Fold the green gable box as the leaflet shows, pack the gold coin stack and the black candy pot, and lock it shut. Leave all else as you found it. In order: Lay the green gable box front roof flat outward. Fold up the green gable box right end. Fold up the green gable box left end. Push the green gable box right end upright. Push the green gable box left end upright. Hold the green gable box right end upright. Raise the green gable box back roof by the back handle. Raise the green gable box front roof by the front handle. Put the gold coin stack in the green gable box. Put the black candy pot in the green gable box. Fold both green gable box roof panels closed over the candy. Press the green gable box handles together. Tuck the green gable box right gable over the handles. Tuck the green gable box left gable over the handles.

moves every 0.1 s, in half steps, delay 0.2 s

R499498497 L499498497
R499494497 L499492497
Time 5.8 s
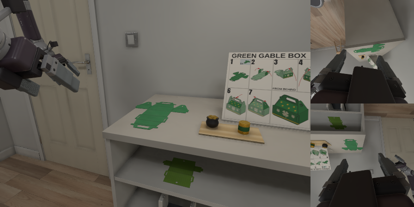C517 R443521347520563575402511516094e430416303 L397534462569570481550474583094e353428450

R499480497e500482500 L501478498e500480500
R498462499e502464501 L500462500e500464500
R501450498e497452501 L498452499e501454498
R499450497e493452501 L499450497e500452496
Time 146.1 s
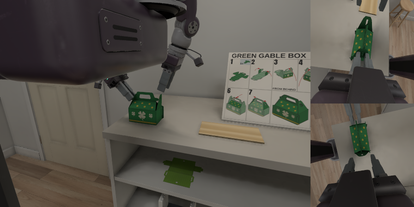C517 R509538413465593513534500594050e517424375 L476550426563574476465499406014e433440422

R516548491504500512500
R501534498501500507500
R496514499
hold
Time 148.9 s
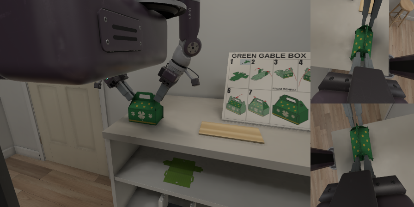C517 R501549415453587517535500594014e518436378 L476550426563574476465499406014e433440422

R533476477500500500540 L459476505500500500540
R535454467500500500540 L452454500502500501540
R536442463500500500540 L448444494500500500540
R536442465500500500538 L451444493
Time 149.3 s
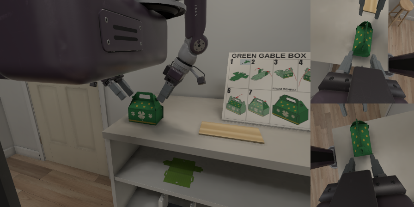C517 R507546412453587518535500594057e521434376 L469547428563574476465499406069e428438423

R529454471e516460481 L460454497500502500500e479474494
R519468480 L472466500
R511484489 L486482498
L494494498
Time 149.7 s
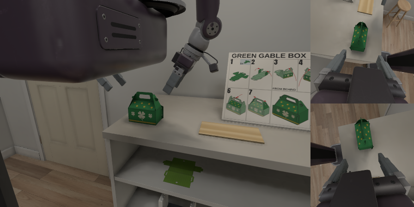C517 R514535405453586518535499594094e525424369 L460536427563574477465500406094e420428421

hold
hold
hold
hold
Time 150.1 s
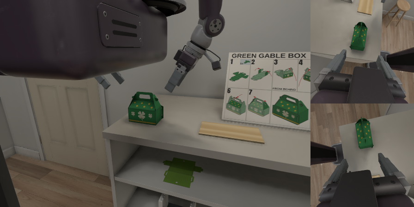C517 R515534405453586518535500594094e526422368 L459535427563574477465500406094e419426421

R499498497 L499498497
hold
hold
hold
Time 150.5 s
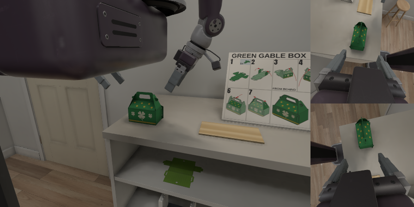C517 R515534404453586518535500594094e526422368 L459535427563574476465500406094e419426421

hold
hold
hold
hold
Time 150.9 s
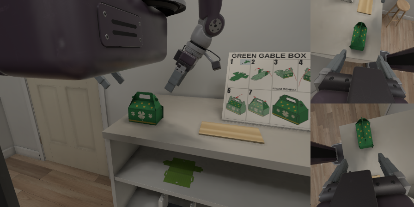C517 R515534404453586518535500594094e526422368 L459535427563574476465500406094e419426421

done
